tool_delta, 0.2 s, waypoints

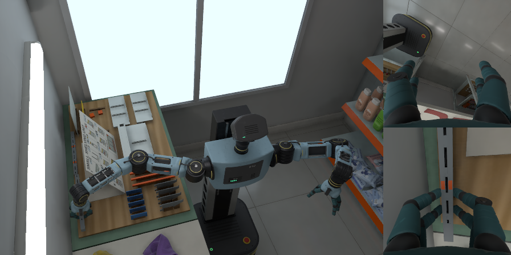R -509 1547 863, -19 98 9, 95 16 28, 14, tips 19 -14 130, 19 16 131, -19 17 129, -19 -13 130. L 650 1426 869, -9 99 -10, 70 0 -71, 112, tips 19 66 131, 19 -66 131, -19 -66 131, -19 66 131. Base. Camera 1611, 2 73 68, 100 -2 0

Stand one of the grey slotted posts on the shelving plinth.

R500500498500501500486t500525486i500459470m500464477r500537474 L500500500500500500500t500500500r500500500 B500500500
